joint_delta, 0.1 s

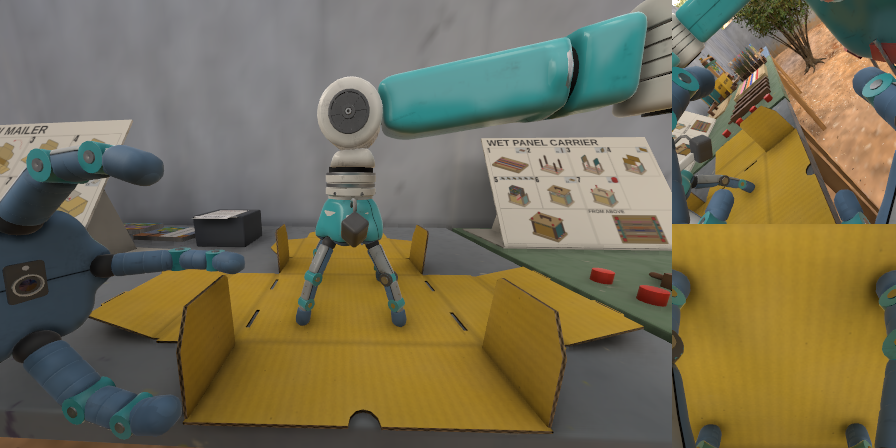R joints 95 28 -81 90 93 -82 37, 444 -18 12, 0 0 -100, 72 69 0, 126, tips 0 -74 122, 74 0 123, 0 73 123, -74 0 123. L joints 9 32 -12 132 -66 67 -139, 267 90 105, -18 -98 0, -98 18 9, 105, tips 0 59 123, 60 0 123, 0 -59 123, -59 0 123. Torso joints 319. Base. Head 0 12. Camera 170 0 162, 98 0 -21, 0 -100 0

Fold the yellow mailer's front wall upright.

R491497493496493508497500t500504502i498500501r503500501 L507500501495502500503501t500500500i500500500m500499500r500500500 B500500500
